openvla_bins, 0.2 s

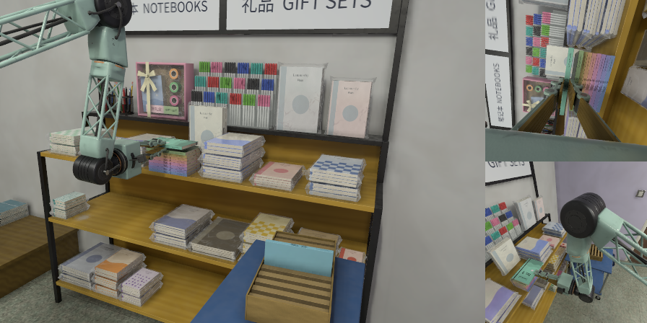R -325 -59 1331, 37 -25 89, -3 96 28, 12. Base. Camera 590, 4 -97 -26

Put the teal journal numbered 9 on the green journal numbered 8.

128 128 128 129 128 128 0 128 128 128
